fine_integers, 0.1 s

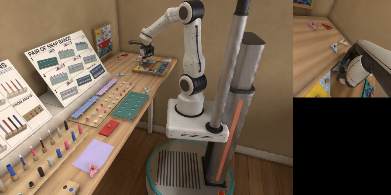R 390 -466 23, 1 -5 -100, 12 -99 5, 0, tips 24 50 154, 26 80 156, 9 62 99, -14 58 88, -30 57 79. Base. Camera 192 991 640, 10 -84 -54, -99 -12 0
39028,-46575,2254,30873,1898,65,0,2406,5044,15417,2582,8008,15650,942,6225,9874,-1439,5815,8753,-3044,5679,7924,0,0,0

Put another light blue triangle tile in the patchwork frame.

39419,-47090,2088,30866,1898,69,8,2427,5207,15347,2607,7830,15559,929,6220,9900,-1464,5842,8734,-2988,5673,7907,2,-6,0
